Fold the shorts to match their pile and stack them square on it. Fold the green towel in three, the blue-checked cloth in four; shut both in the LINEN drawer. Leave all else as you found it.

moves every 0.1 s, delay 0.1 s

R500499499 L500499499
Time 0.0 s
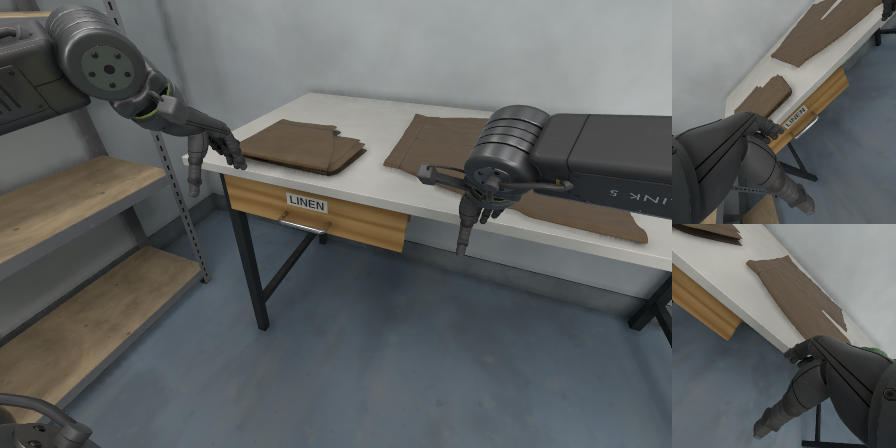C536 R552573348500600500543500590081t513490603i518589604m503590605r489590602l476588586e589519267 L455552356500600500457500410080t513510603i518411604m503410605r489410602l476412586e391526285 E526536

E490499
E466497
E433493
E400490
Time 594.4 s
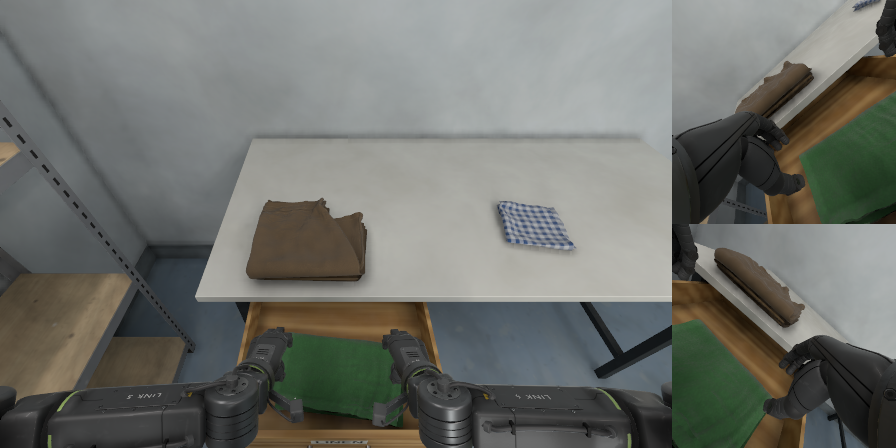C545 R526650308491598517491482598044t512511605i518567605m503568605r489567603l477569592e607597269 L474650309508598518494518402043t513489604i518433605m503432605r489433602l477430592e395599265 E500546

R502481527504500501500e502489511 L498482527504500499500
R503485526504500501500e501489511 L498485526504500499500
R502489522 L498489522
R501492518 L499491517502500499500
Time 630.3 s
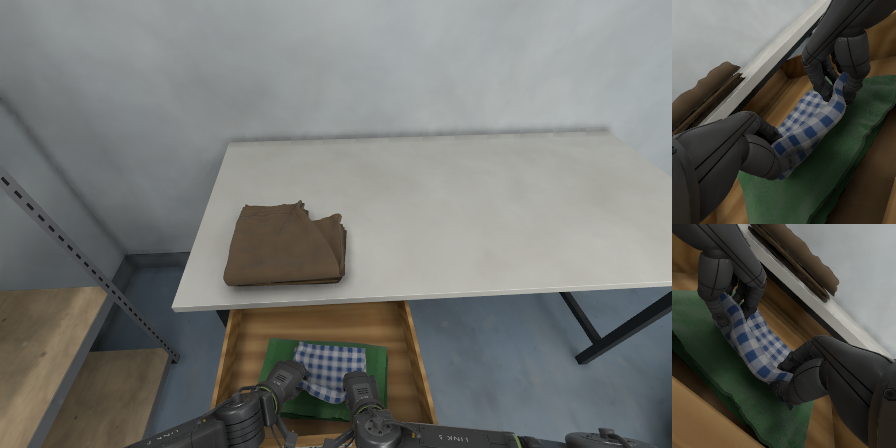C545 R507681300491599513487486598001t515532604i519546606m504545605r490541602l477542592e586617260 L480681304512599511461515409001t514465603i517450605m503452605r489455603l477455592e404614244 E500546

R501502496499500500500 L500503496
R500501498
hold
L500499499
hold
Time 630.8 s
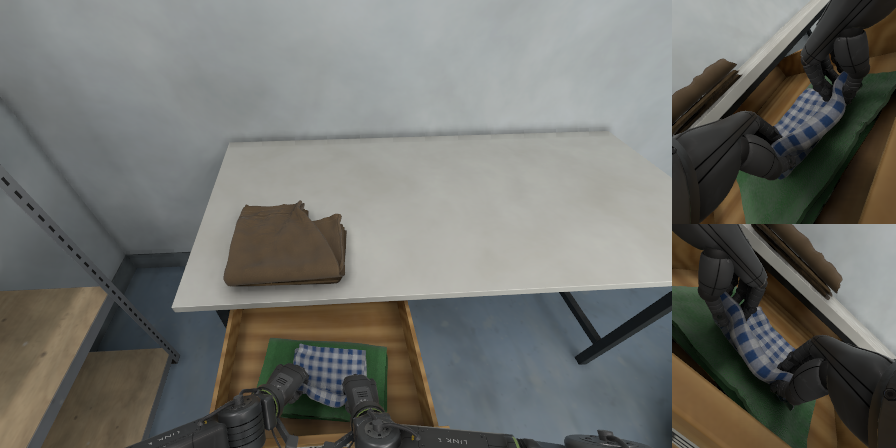C545 R507682299492599511487488598001t515532604i519546606m504545605r490541602l477542592e585617260 L480683303512599509461513409001t514465603i517450605m503452605r489455603l477455592e404614245 E500546

hold
hold
R501500499
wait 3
R501499499499500500500t500518492i498489495r500499499 L500500499499500500500t501485494i500511496
Rt499510496i498494497m500498498r500503500l499504500 Lt501487494m500504498
R501499499498500500500t498500499i498501499m500503499r500508500l499508500 L500499498499500501500t500491496i501508497m500502499r500500499l500498500
R501499499497500500500t498497501i499502500m500504500r500508501l499508500 L500499498499500501500t499500500i501503499m500499500r500496500l500495500
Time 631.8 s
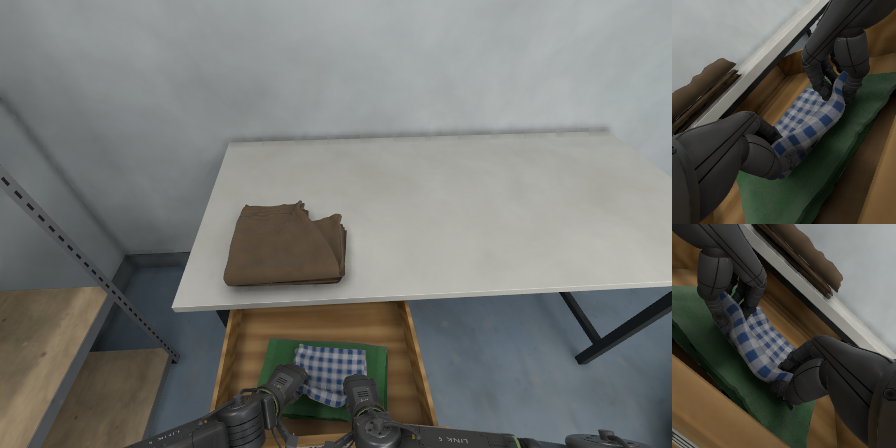C545 R508682299492599510487489599002t514533604i518547606m504546605r489543602l477544592e586617260 L480683303512599508461512409001t514465603i517450605m503452605r489455603l477455592e404613245 E500546

R501499498497500499500t498493501i500505500m499507501r500509500l500507500 L499499498498500501500t499508501i501498500m500496500r500492500l500494500
R500499498497500499500i500504500m499504501r500505500l500505500 L499499498498500501500r501494500
R500499498496500500500t499493500i500506500m500505500r500506500l500507500 L500498497497500501500t499512501i500494500m500494500r501493500l500494500
R500498499495500500500t500498500i500501500m500501500r500502500l500503500 L500498496497500502500t499505500i500498500m500498500r500498500
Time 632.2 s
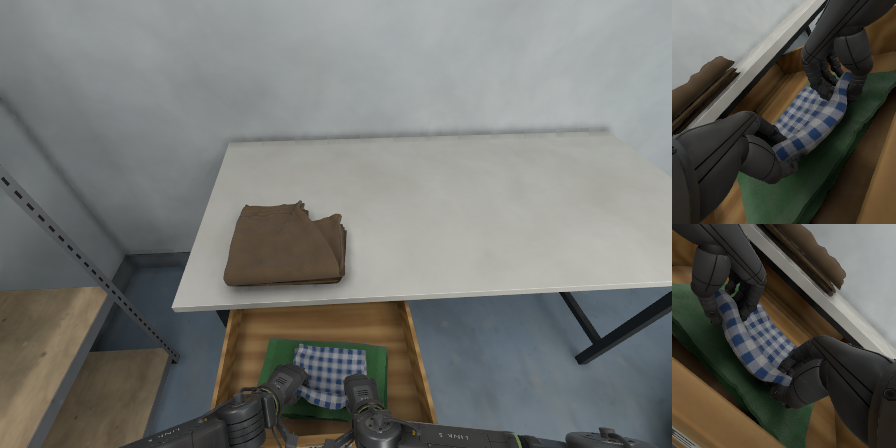C545 R508682298493599507487492599012t513527605i518552605m503552606r489552602l476552592e586617260 L480682302511599506461510409009t513470604i518449605m503449605r489449602l477450592e404613245 E500546

R500498499495500500500t500495500i500505500m500505500r500505500l501506500 L500499496496500502500t500506500i500494500m500494500r500494500l500493500
R500498498495500499500t500499500i500502500m500502500r500502500l501503500 L499499496495500502500t500502500i500498500m500498500r500497500
R501499498495500499500t500494500i500506500m500506500r500506500l500507500 L499499497495500502500t500505500i500494500m500494500r500494500l500493500
R501499498494499499500t500499500i500501500m500502500r500502500l500502500 L499498497495501502500t500502500i500498500m500498500r500498500l500497500
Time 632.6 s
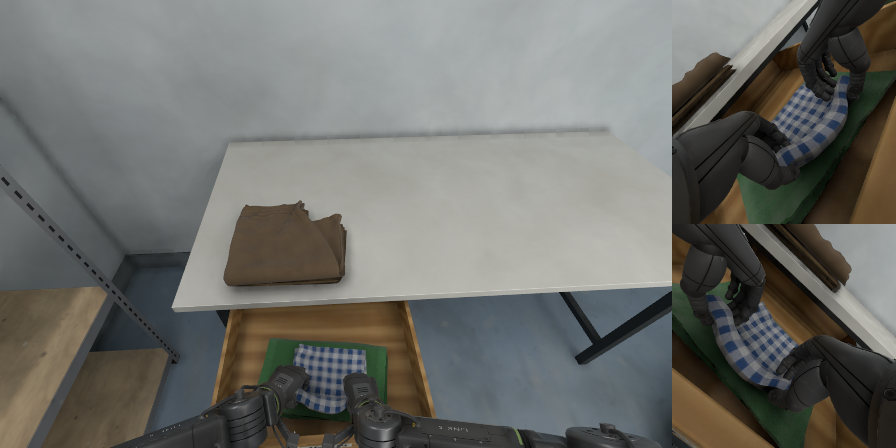C545 R508682298493600501487499599021t512522605i518556605m503556605r489557602l477558592e586617261 L480682301508600500461504408022t513478604i518444605m503443605r490443603l477442592e404613247 E500546

R501499498494499499500t500494500i500506500m500506500r500506500l500506500 L499498496496501502500t500506500i500494500m500494500r500494500l500494500
R500498498494499499500t500499500i500501500m500501500r500501500l500501500 L499498496496501502500t500502500i500498500m500498500r500498500l500498500
R500498499495500500500t500494500i500506500m500506500r500506500l500506500 L499498496496500502500t500507500i500494500m500494500r500494500l500494499
R500498499496500500500t500499500i500501500m500501500r500501500l500501500e501497507 L499498496496500502500t500502500i500498500m500498500r500498500l500498499
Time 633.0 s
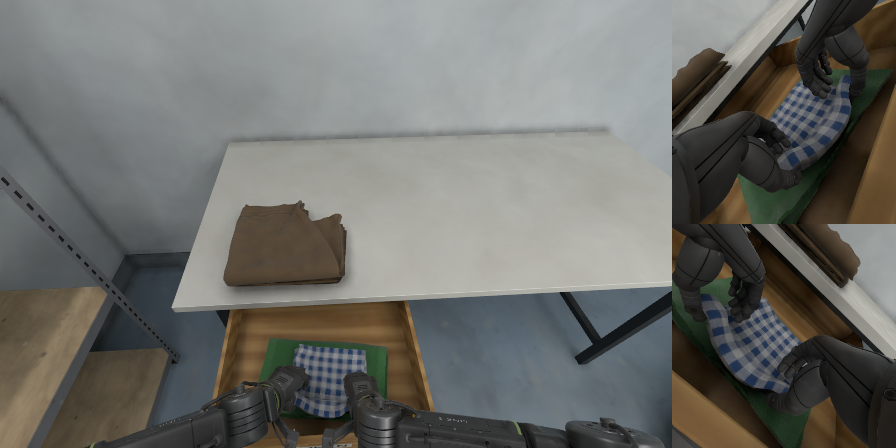C545 R508682297494600493486506599030t512518605i518561605m503561606r489561602l477563592e586616263 L479681300506600495460498409031t512482604i518439605m503439605r490438603l477436592e403612249 E500546

R501498498496500500500t500493500i500506500m500506500r500506500l500506500 L499498496497500502500t500507500i500493500m500493500r500494500l500494500
R501497498t500498500i500501500m500501500r500501500l500501500 L499498496497500502500t500502500i500498500m500498500r500498500l500498500
R501497499497500499500t500494500i500506500m500506500r500506500l500505500 L499497496497500501500t500507500i500493500m500493500r500493499l500493500
R501496499497500499500t500499500i500501500m500501500r500501500l500501500 L499496496497500501500t500502500i500498500m500498500r500498499l500498500
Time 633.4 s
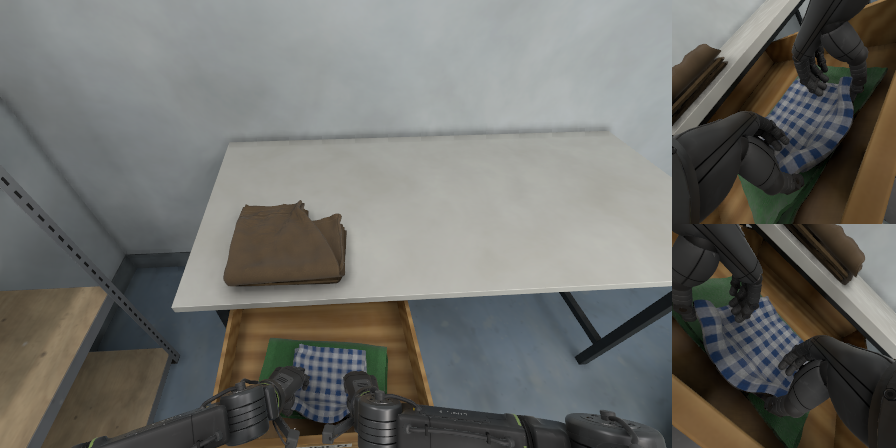C545 R508681297494599489486510599039t512513605i518565606m503565606r489566602l477568592e586615265 L478681298504600491460493409042t512488604i518433605m503433605r490433603l477431592e403611250 E500546

R500494498t500494500i500506500m500506500r500506500l500506500 L499493496t500506500i500495500m500495500r500495500l500495500
R501489498t500498500i500501500m500501500r500501500l500501500 L499490496t500502500i500498500m500498500r500498500l500499500
R501481498t501494500i500505500m500505500r500505500l500504499 L499481495t500504500i500497500m500497500r500496500l500497500
R502472498502500501500 L498472495r500498500
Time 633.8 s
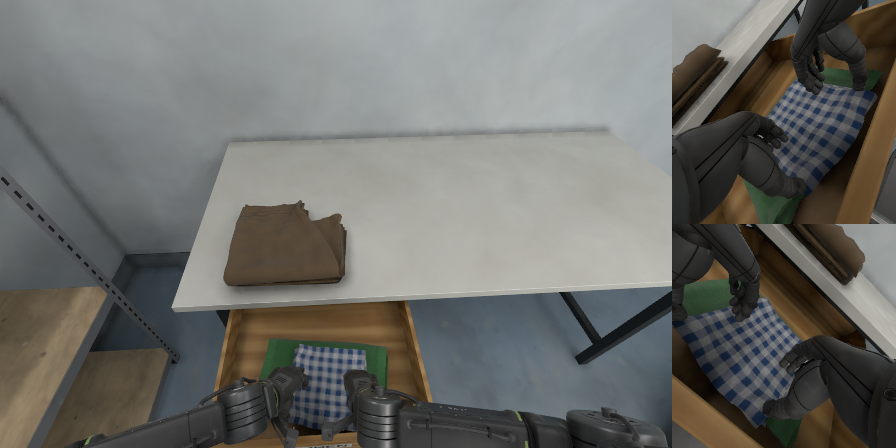C545 R508678296495599487486513598048t512509605i518569606m503570606r489570602l477572592e587614265 L478678297503599489460491409051t512493604i518428605m503428605r489428602l477426592e402611250 E500546

R502468498503500501500 L498467495501500499500
R503467498505500501500t500499500 L497467497503500498500t501500500l500501500
R505469500506501502500e511493502 L495470498505500497500l500501500
R507471501507501503500t500501500i500499500m500499500r500499500l500499500e513491501 L494471500506500496500t500499500r500501500l500501500
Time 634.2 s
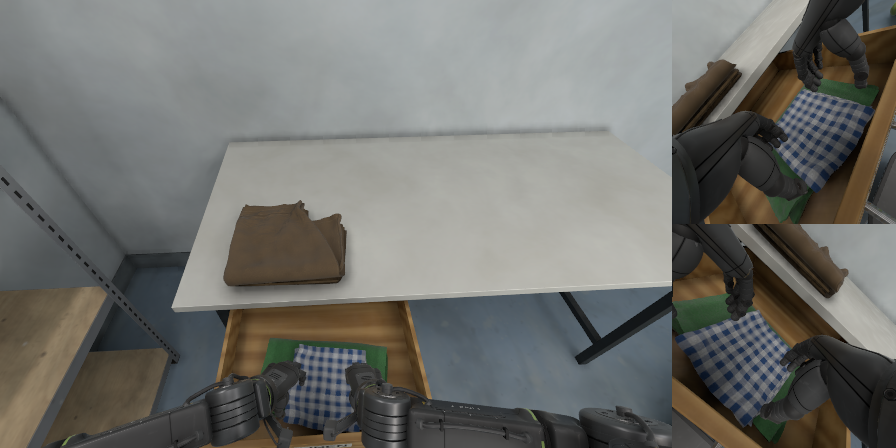C545 R509667296494599491486508599055t513505605i518573606m503573606r489573602l477575591e590613265 L477667296504599491460494409055t513495604i518427605m503427605r489426602l477425592e398608250 E500546

R510473503508501504500t500504500 L492472502506499496500i500501500m501501500
R513474505509501503500t500501500 L491473504507499496500i499500500m501500500r500502500l500501500
R516475508509501503500t500503500i500499500m500498500r500499500 L489475505507499496500t500494500i499503500m500501500
R517475509508501503500t500508499i500495499m500496499l500499500 L488476506507499496500t500498500i500502500m500502500
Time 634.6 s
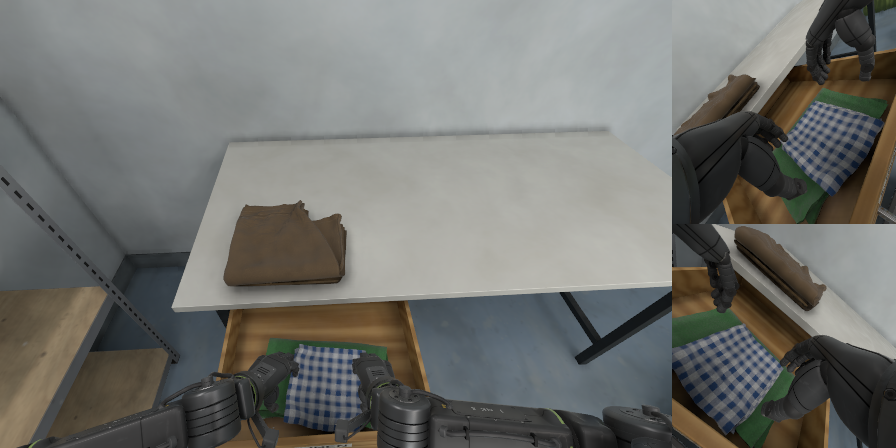C545 R513658298490599500487498599052t513507605i518572606m503572606r489572602l477574591e595609265 L475658297509600499461503408053t513494604i518428605m504427605r489428602l477426592e393603248 E500546

R517478510508501503500t500501500i500499500m500499500 L487478506506500496500t500494500i500503500e483480498
R516482509507501503500r500499500 L488481507506500496500t500501500i501500500r500501500
R514486508506500502500 L490486506505500497500
R511490506504500502500 L493490505i500499500
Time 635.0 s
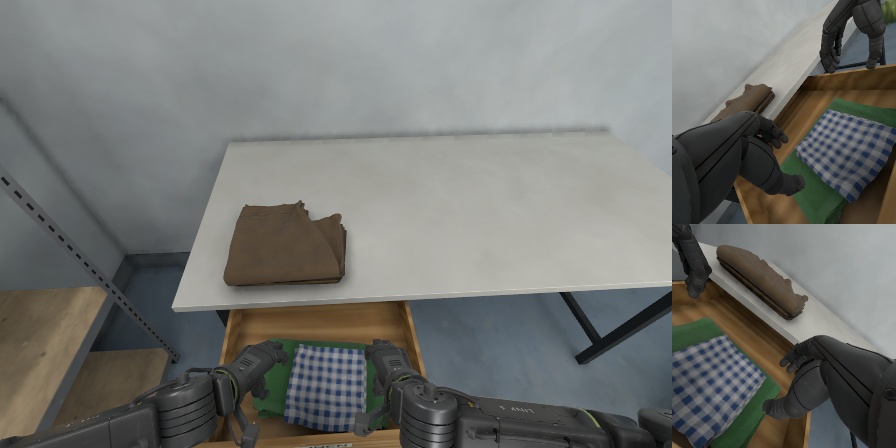C545 R518650302486599509489489599048t513509605i518571606m503570606r489572602l477573591e602605263 L470650300514599506461511409048t513490605i518430605m504429605r489429602l477427592e387596246 E500546

R506494503 L496494502502499499500
L498497501
hold
hold
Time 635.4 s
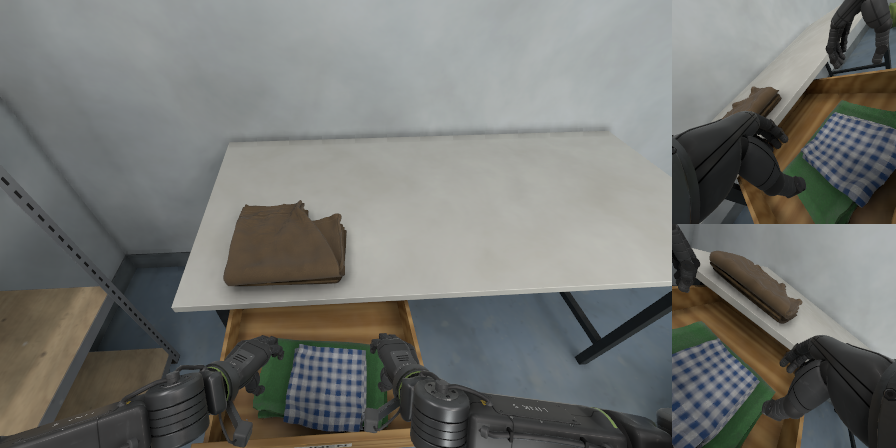C545 R520648303485598512489486598049t513509605i518571606m503570606r489571602l477573591e605602263 L469648301515598509462514409049t513491604i518429605m504429605r490429602l477427592e385594246 E500546

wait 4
L501500499
hold
hold
hold
L500499494501500499500t500497500i500501500r500501500l500502500
L500499489503499499500t500492500i500504500m500502500r500504500l500505500
R501499499 L500499481506498498500t500497500m500504500
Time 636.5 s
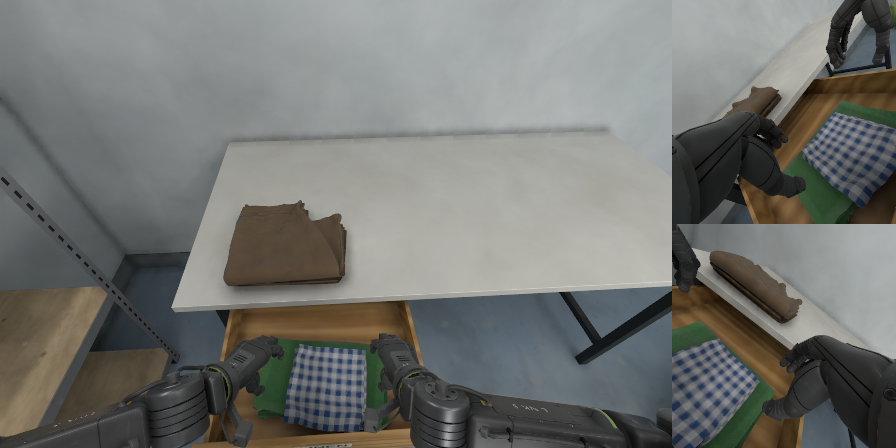C545 R520648303485598512489486598049t513509605i518571606m503570606r489571602l477573591e605602263 L469648301515598509462514409049t513491605i518429605m504429605r490429602l477427592e385594245 E500546

L499499475508497498500t500495500i500503500m500502500r500505500l499505500
L499499471508496498500t500499500i500502500m500502500r500502500l499502500
L500499470509496497500t500496500i500505500m500505500r500505500l500504500
L500500471509496497500i500505500
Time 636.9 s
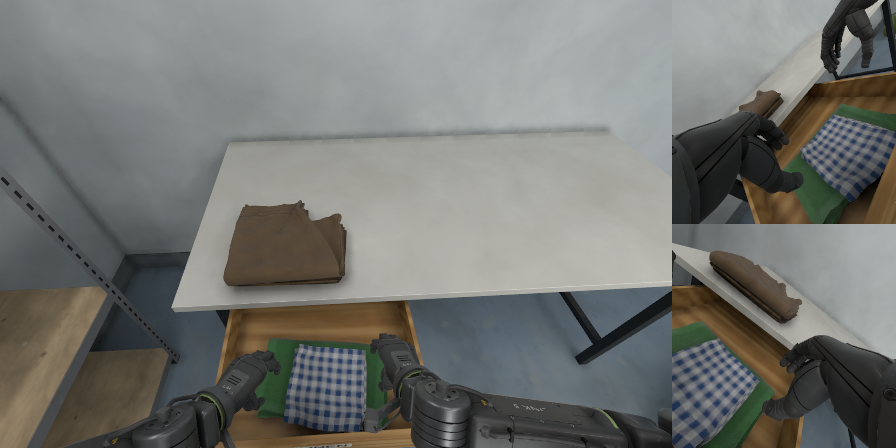C545 R520648303485598512489486598049t513509605i518571606m503570606r489571602l477573591e605602263 L469648295517597516465521409040t513486605i518433605m504432605r490434602l477433592e384594238 E500546

L500500470509496497500t500496500i500505500m500505500r500505500l500505500
L500502468509495498500t500496500i500505500m500505500r500504500l500504500e502499473
L500505466509494498500t500496500i500506500m500505500r500505500l500505500
L501511464510494499500t500496500m500505500r500504500l500504500
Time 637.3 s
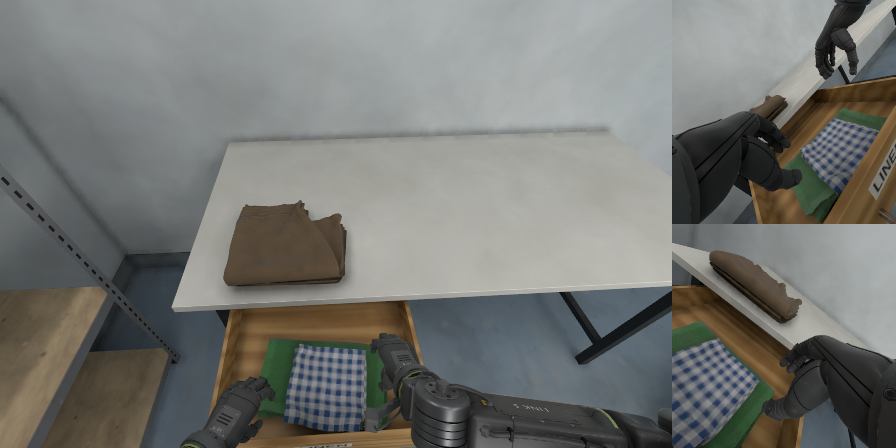C545 R520648304485598512489486598049t513509605i518571606m503570606r489571602l477573591e605602263 L469648284519594529471533410030t513482605i518440605m504439605r490440602l477438592e385593227 E500546

L501516463510494499500m500501500r500506500l500505500
L502521465510494499500t500491498i500505499m500502500r500504500
L502524471510494499500t500496500i500505500m500504500r500504500l500504500
L503528480509494500500t500497500m500505500r500503500l500503500
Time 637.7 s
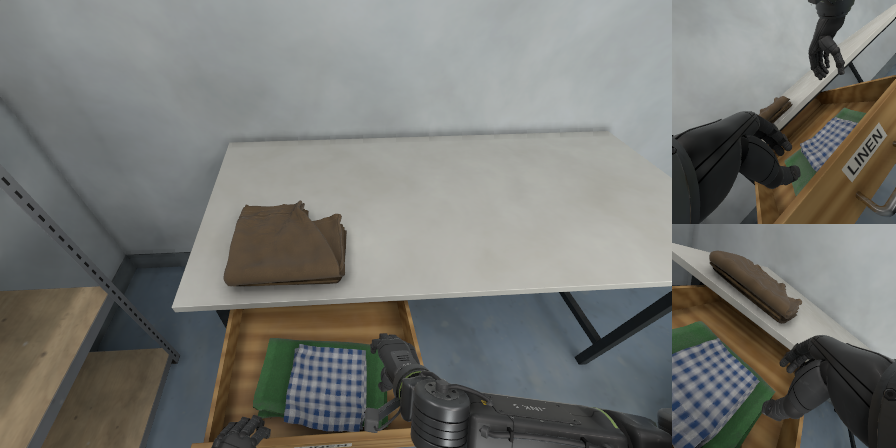C545 R520649304485598512489486598049t513509605i518571606m503570606r489571602l477573591e605602263 L469652273518590539478543412022t513478605i518444605m504442605r490445602l477443592e388595217 E500546

L503531487508494500500t500498501i500504500m500505500r500504500l500504500
L503535492507495501500t500497500m500505500
L502538495506495501500m500501499r500504500l500504500
L502540497505496501500t501491497i500506498m500502499
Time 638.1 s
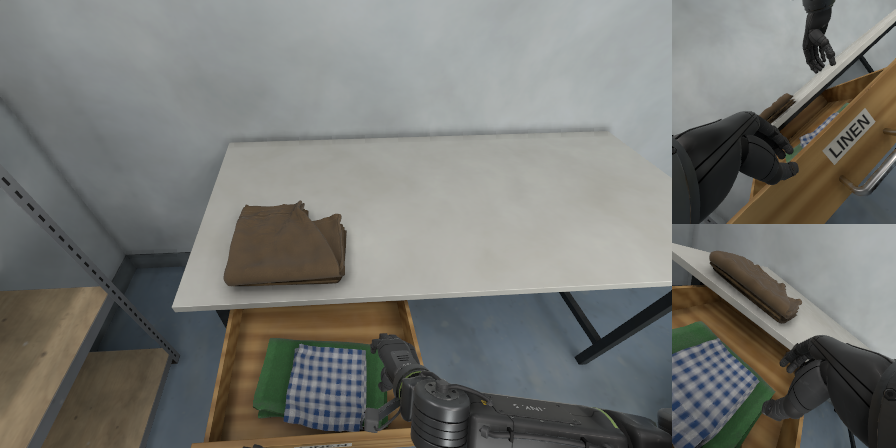C545 R520648304485598512489486598049t513509605i518571606m503570606r489571602l477573591e605602263 L470662267515585550484552416011t513473605i518450605m504448605r490449602l477447592e396602211 E500546

L501540499505496501500t500496500i500504500m500504500r500504500l500504500
L501536502504496502500m500503501r500505500l500505500
L500530504503496502500t499500501i500502501m500504500r500505500l500505500
L500523505502497501500t499497500i500504500m500505500
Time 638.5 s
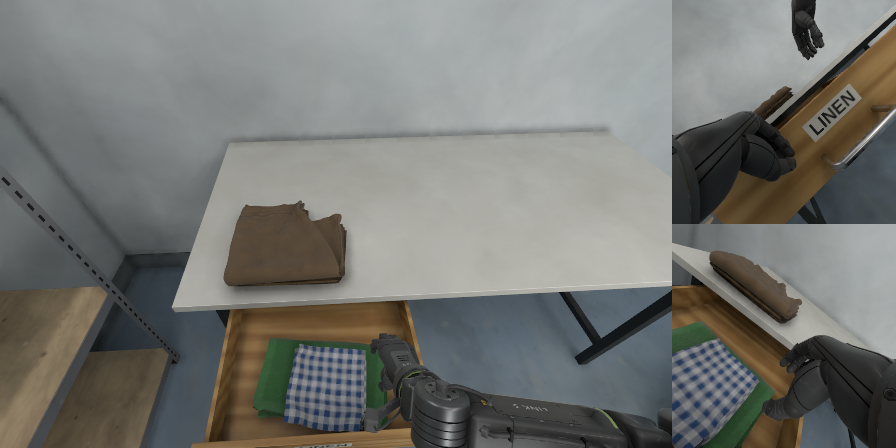C545 R520648304485598512489486598049t513509605i518571606m503570606r489571602l477573591e605602263 L470678266511581558488559420001t513467604i518455605m504452605r490455602l477453592e405609211 E500546

L500517504t500496500
Lt500497500i500502500m500501500
Lt501493497i499505498m500501499
Lt502486494i499509496m500503498
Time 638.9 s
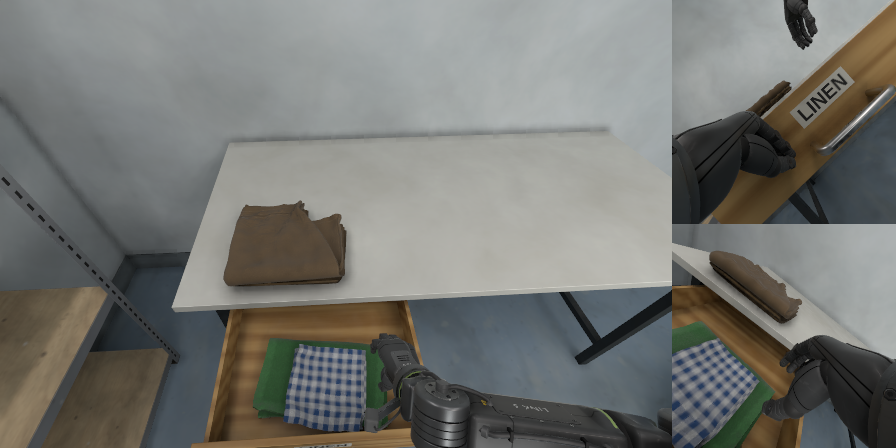C545 R520648304485598512489486598049t513509605i518571606m503570606r489571602l477573591e605602263 L470684268509580560490560421000t512466605i518456606m504456605r490458602l477456592e409613212 E500546

L500500499t502486494i499510496
Lt501496499i500504499m500501500
L500500500t501498500
L499500502501499500500i500503499
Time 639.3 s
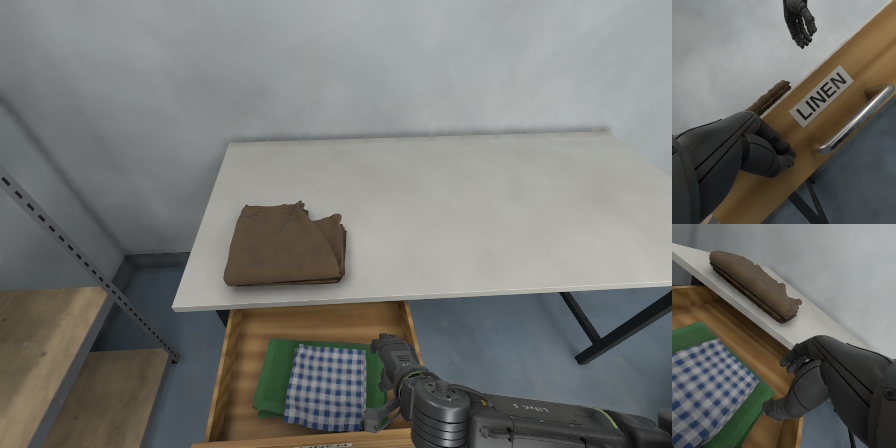C545 R520648304485598512489486598049t513509605i518571606m503570606r489571602l477573591e605602263 L470685268509580559490560421000t512464604i518457606m504457605r490458602l477456592e409613212 E500546

L499500505t501497499
L499500507
L500500508
L500500509501499500500
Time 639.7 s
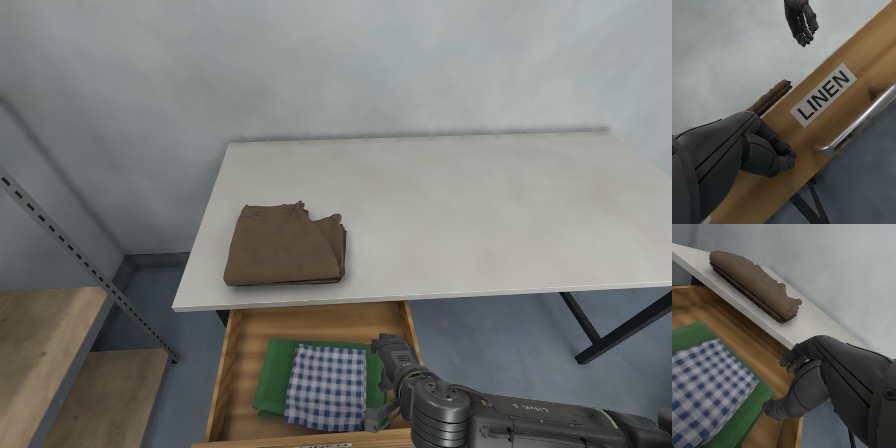C545 R520648304485598512489486598049t513509605i518571606m503570606r489571602l477573591e605602263 L470685270508580560490561421000t512465604i518458605m504457605r490458602l477456592e410614212 E500546

L500500510
L499500512
L499501516501499500500
L498501519501499500500
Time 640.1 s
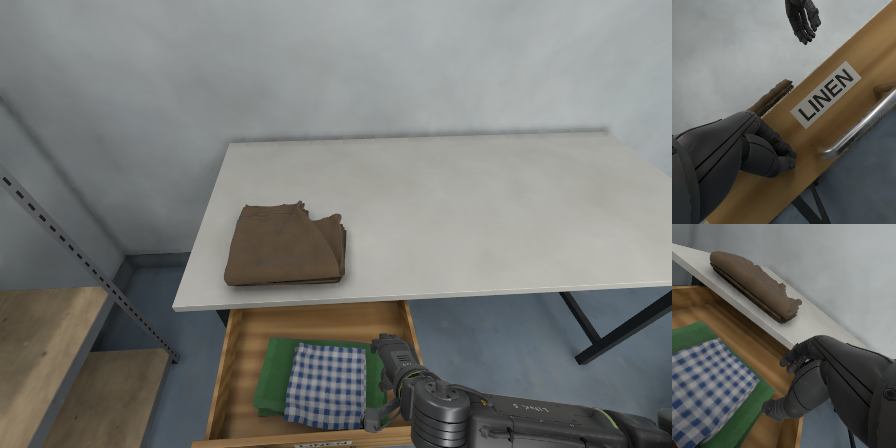C545 R520648304485598512489486598049t513509605i518571606m503570606r489571602l477573591e605602264 L470685273507579561491562422000t512466604i518458605m504461603r490459602l477456592e410614214 E500546

L498501521501499500500
L498501524502499500500
L498501526502498500500
L498501529502498500500
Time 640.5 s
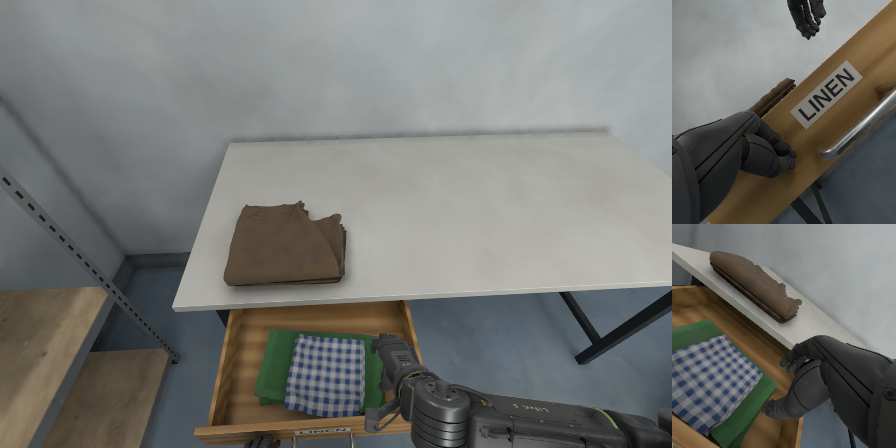C545 R520648304485598512489486598049t513509605i518571606m503570606r489571602l477573591e605602263 L469685279506577563492564423000t512466604i518459605m504461603r490460602l477456592e411616216 E500546

L498501531502498500500
L497501533502498499500
L497501534502498499500t500495498
L497500535502497500500
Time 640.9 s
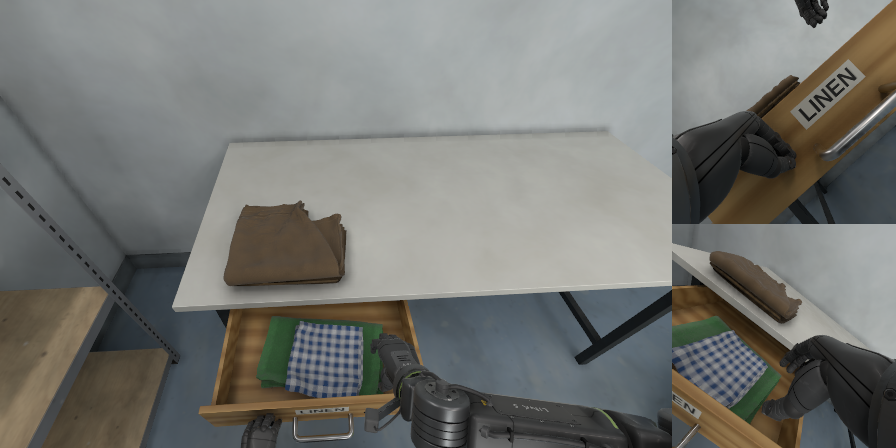C545 R520648304485598512489486598049t513509605i518571606m503570606r489571602l477573591e605602263 L469685287505576565494565425000t512466604i518459605m504461603r490460602l477456592e413618220 E500546

L497500536502497500500
L497500536502498500500
L497500535503498500500
L497500535503498500500
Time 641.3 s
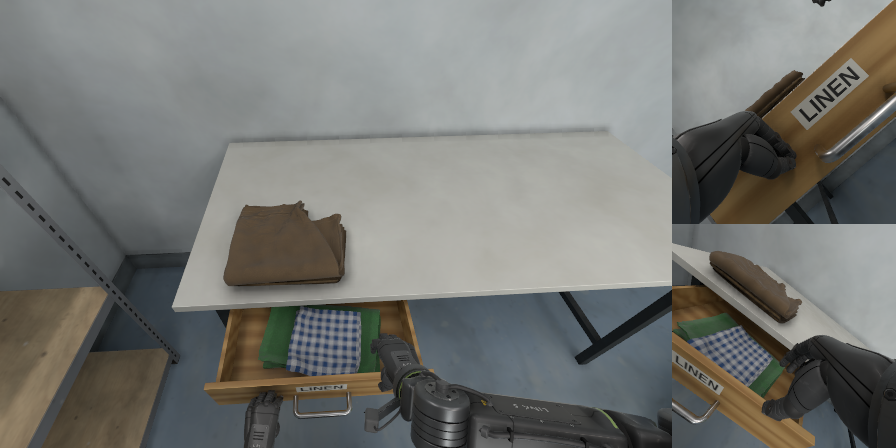C545 R520648304485598512489486598049t513509605i518571606m503570606r489571602l477573591e605602263 L468685300503574568497568426000t512466604i518459605m504462602r490460602l477456592e415620224 E500546

L497500535503497500500
L497500535
L497500535503497500500
L497500535t500495498
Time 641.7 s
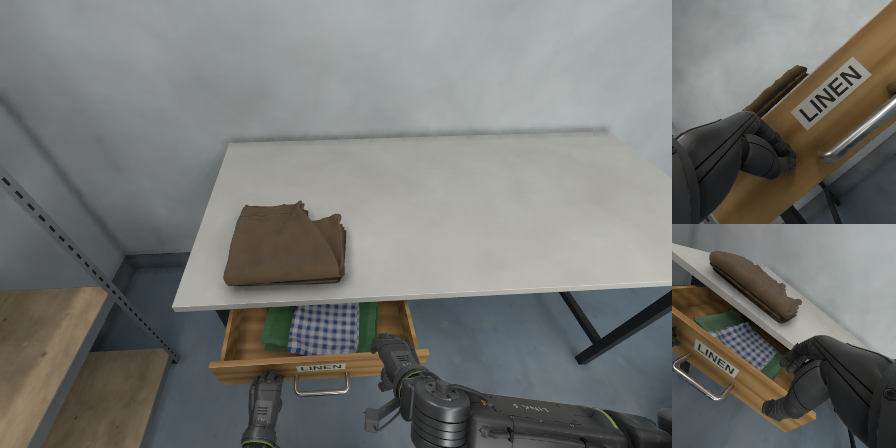C545 R520648304485598512489486598049t513509605i518571606m503570606r489571602l477573591e605602263 L467685310501571570499570429000t512466604i518459605m504463602r490460602l477456592e418622230 E500546

L497500534503497500500
L496500533
L497500531502498500500
L497500530502498500500
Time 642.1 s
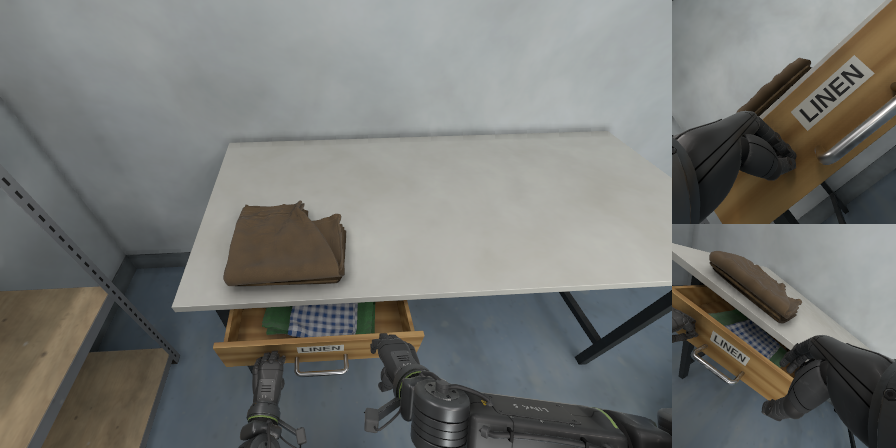C545 R520648304485598512489486598049t513509605i518571606m503570606r489571602l477573591e605602263 L466685321499569572501572431000t512467604i518459605m504463602r490459602l477456592e422624236 E500546

R499500500 L497500528502498499500m499494503
L497500527502498500500
L497500526502498500500
L497500524502498500500
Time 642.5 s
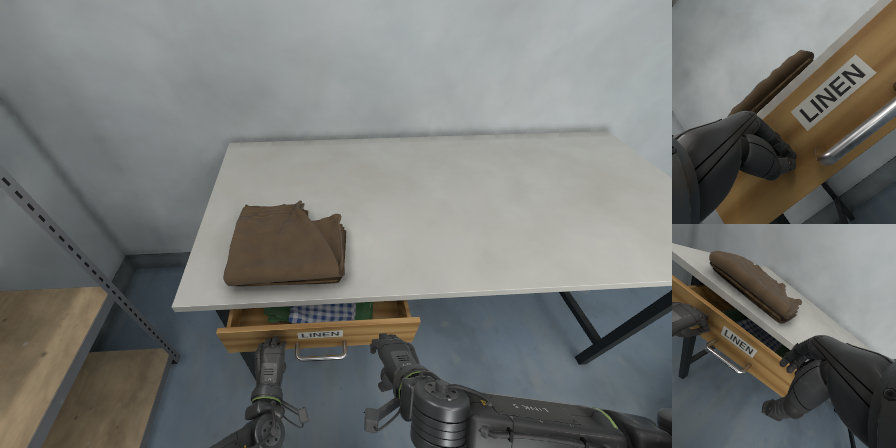C545 R520648304485598512489486598049t513509605i518571606m503570606r489571602l477573591e605602263 L466685330497567574502574433000t512467604i518460605m504463602r490459602l477456592e425625242 E500546

L497500522502498500500
L497499520t501495498
L497499519501499500500i500499500
L497499517501499500500
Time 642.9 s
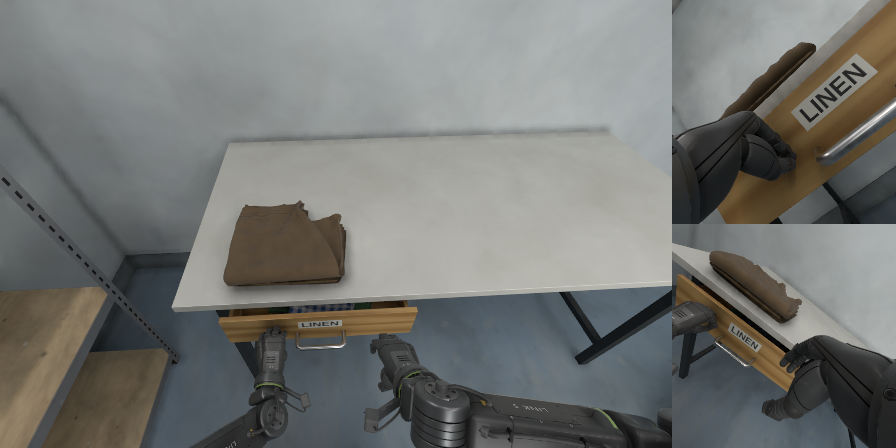C545 R520648304485598512489486598049t513509605i518571606m503570606r489571602l477573591e605602263 L466685336496566575504575434000t512467604i518460605m504463602r490458602l477456592e428625246 E500546

L497500516501499500500
L497499514501499500500
L497499513501499500500t500495498
L497499511
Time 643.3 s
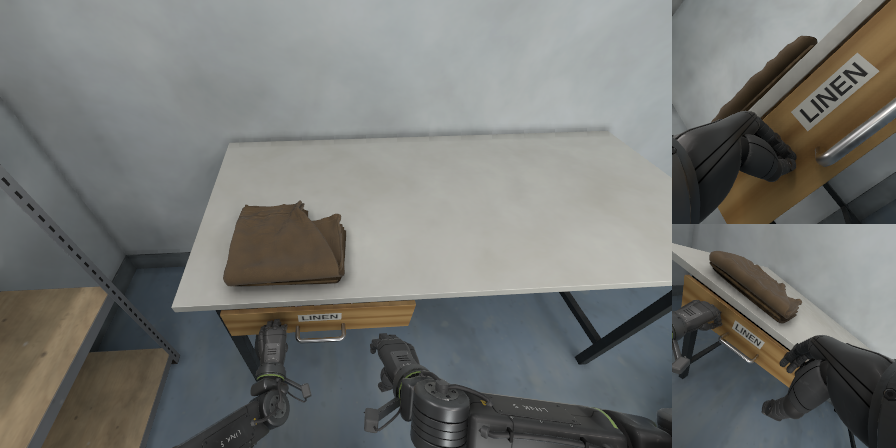C545 R520648304485598512489486598049t513509605i518571606m503570606r489571602l477573591e604602263 L465685340495565576504576435000t512468604i518461604m504463602r490458602l477456592e431625250 E500546

L497500509
L498500507i501497501
hold
hold
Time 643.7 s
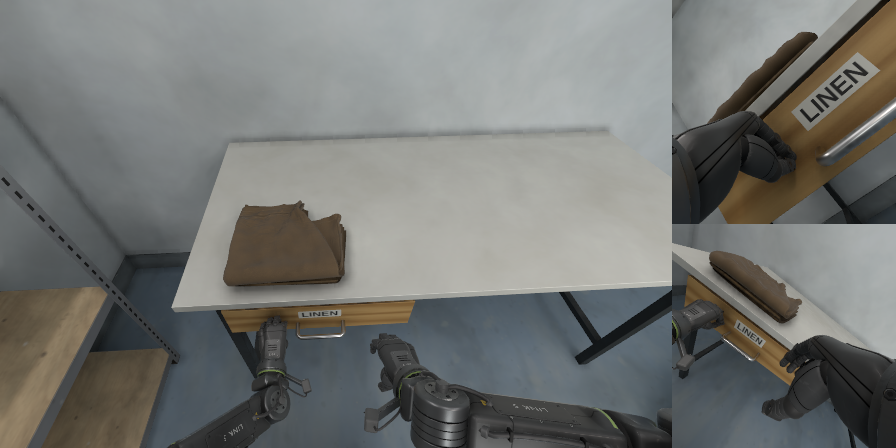C545 R520648304485598512489486598049t513509605i518571606m503570606r489571602l477573591e604602263 L465685342495564576504577436000t512468604i518461604m504463602r490458602l477456592e432625252 E500546

Lt500495499
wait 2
L498499505
L498499507
L498499508t500496498
L498500509
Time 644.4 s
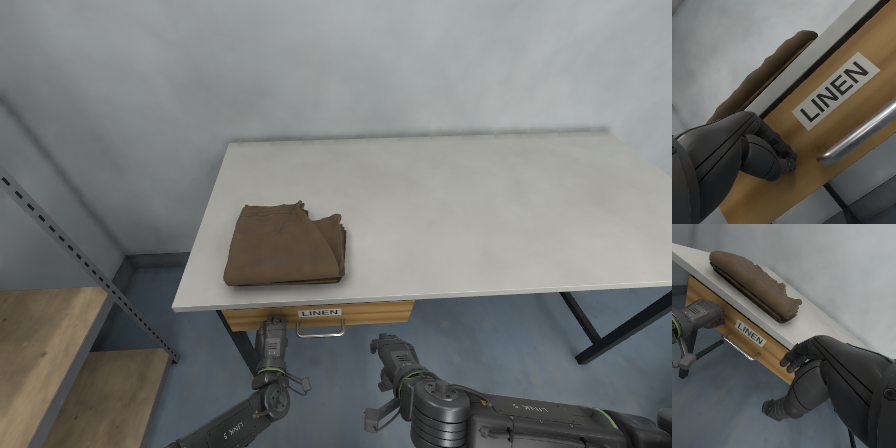C545 R520648304485598512489486598049t513509605i518571606m503570606r489571602l477573591e605602263 L465685343495565576504576436000t512468604i518461605m504463602r490458602l477456592e432625252 E500546

hold
L498500507
hold
hold
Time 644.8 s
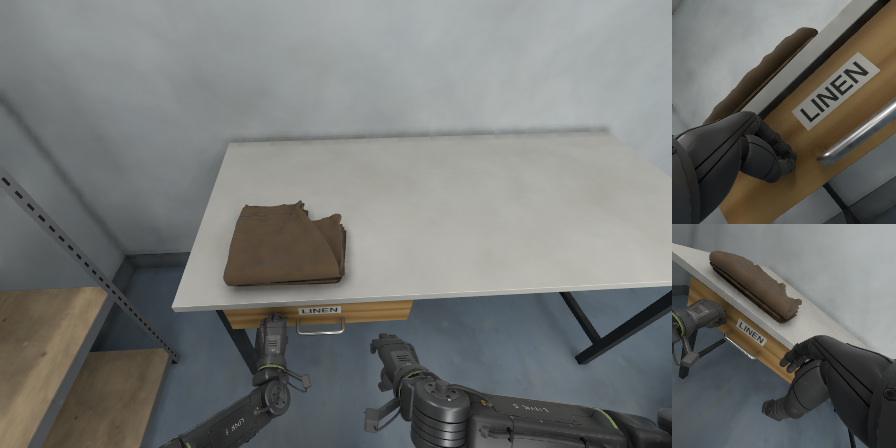C545 R520648304485598512489486598049t513509605i518571606m503570606r489571602l477573591e605602263 L465685345495564576505576436000t512468603i518461605m504463602r490458602l477456592e433625254 E500546

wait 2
L499499504
hold
L499499505
L498500505
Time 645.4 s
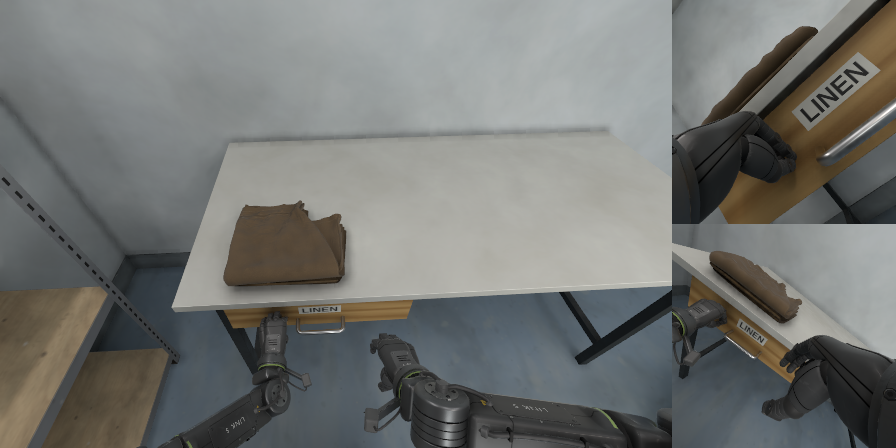C545 R520648304485598512489486598049t513509605i518571606m503570606r489571602l477573591e605602263 L465685345495565576505576436000t512468603i518461605m504463602r490458602l477456592e433624254 E500546

hold
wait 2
L499499504
L499499505m500495503
hold
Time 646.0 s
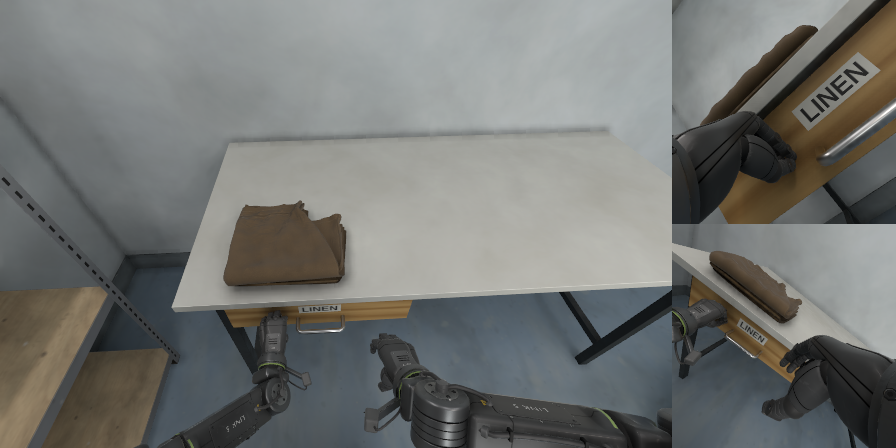C545 R520649304485598512489486598049t513509605i518571606m503570606r489571602l477573591e605602263 L465685346495564576505576436000t512468603i518461605m504463602r490458602l477456592e433624254 E500546

L498499505
hold
L499500504
hold
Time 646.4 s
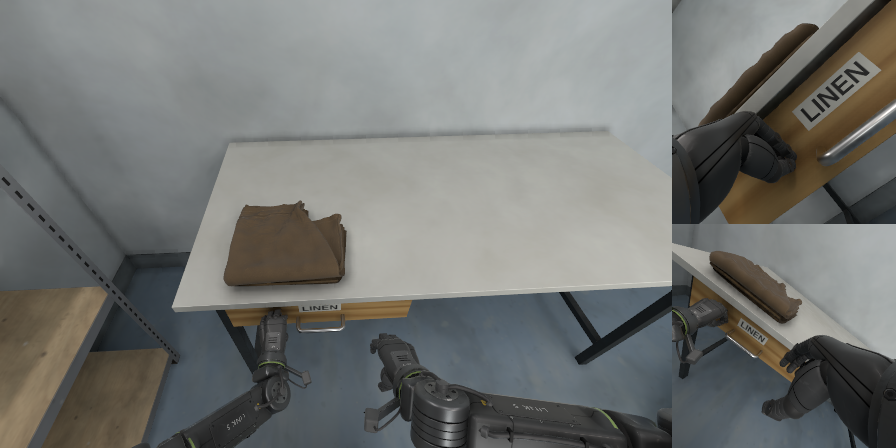C545 R520648304485598512489486598049t513509605i518571606m503570606r489571602l477573591e605602263 L465685347495565576505576436000t512468603i518461605m504463603r490458602l477456592e433624255 E500546

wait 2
L499499504
L499499505
hold
L499499505
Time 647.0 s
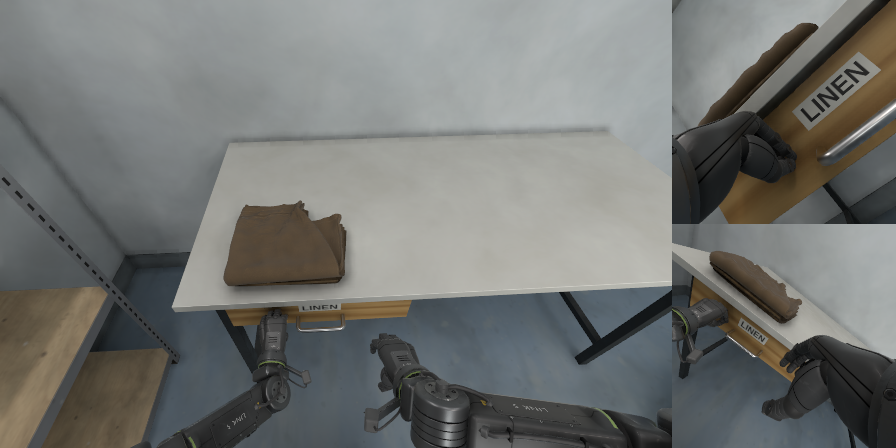C545 R520649304485598512489486598049t513509605i518571606m503570606r489571602l477573591e605602263 L465685347495565576505576436000t512468603i518461605m504463603r490458602l477456592e434624255 E500546

hold
L499499504
hold
Lm499495502
hold
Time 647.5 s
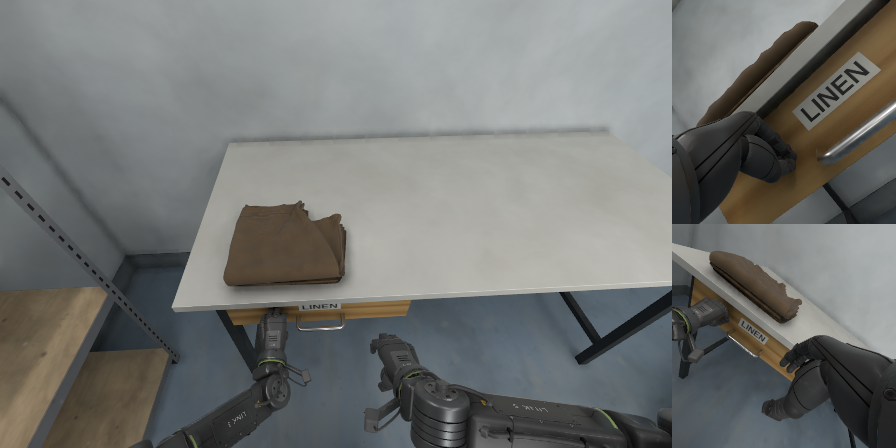C545 R520648304485598512489486598049t513509605i518571606m503570606r489571602l477573591e605602263 L464685348495565576505576436000t512468603i518461605m504463602r490458602l477456592e434624256 E500546

hold
L499500504
L499500505
L499499505
L499499506
hold
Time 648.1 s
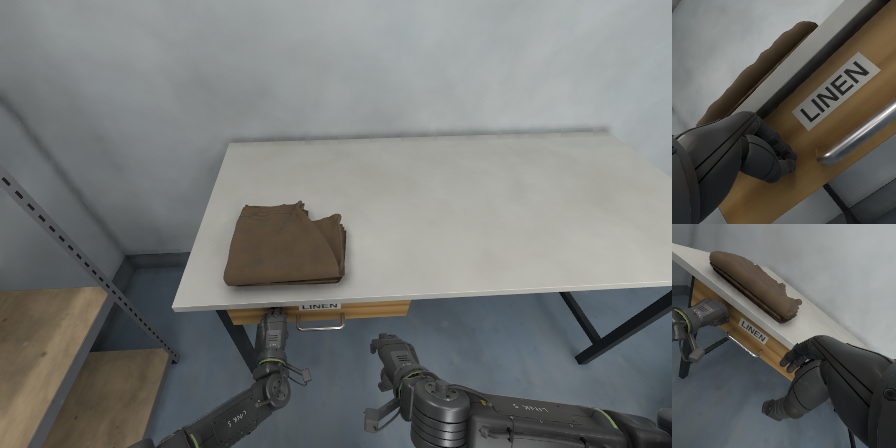C545 R520648304485598512489486598049t513509605i518571606m503570606r489571602l477573591e605602263 L465685348495564576504576436000t512468604i518461604m504463602r490458602l477456592e434624256 E500546

hold
Li501496501
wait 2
L499500498
L499500491t500496498i501495501m499493503
L500499482t500498499i501494501m499492503r500498500l499499500
L500497475t500503500i501492501m499493502r500496500l499496500
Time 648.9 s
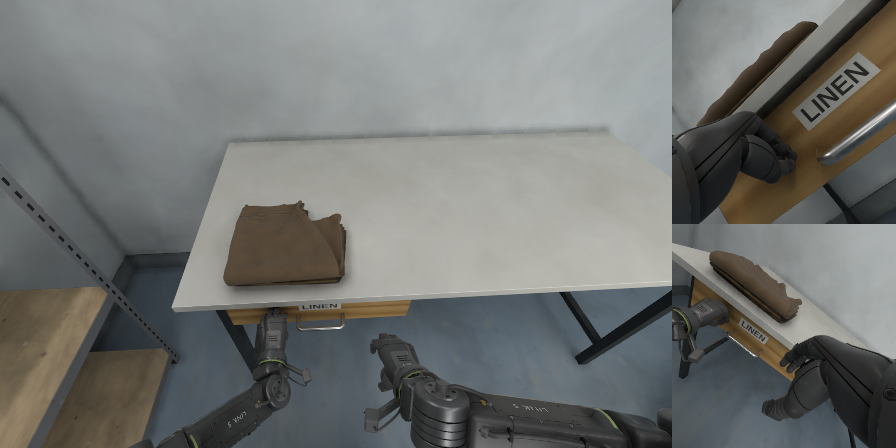C545 R520649303485598512489486598049t513509605i518571606m503570606r489571602l477573591e605602263 L464685347495564576505576436000t512468603i518460605m503461603r490458602l477456592e434624255 E500546

L500495472499501499500t500509501i501487501m500491501r500493500l500492500
L500494475498502499500t500505501i500490501m501495501l500495500
L499492478497503498500t500507501i500489500m501493501r500492500l500493500
L498491481496503499500t501503500i499495499m500496500r500495500l500496500
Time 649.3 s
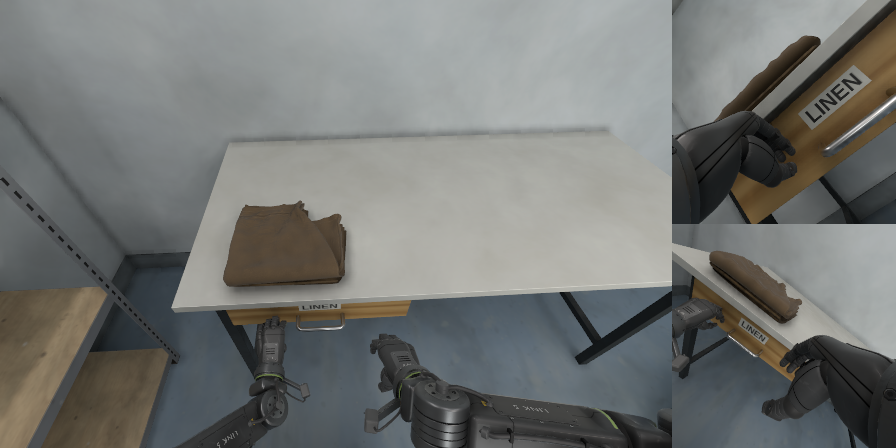C545 R520648303485598512489486598049t513509605i518571606m503570606r489571602l477573591e605602263 L465684338496566575505576435010t511473604i519451606m503451605r490452602l477450592e429625248 E500546

L498490482496502499500t501505500i499495499m500494499r500493500l500494500
L498489482497502499500t501502500i500498499m500497499r500497500l500497500
L498487482497502498500t500504500i500495500m500495500r500495500l500494500
L498486481497502498500r500496500e479493487
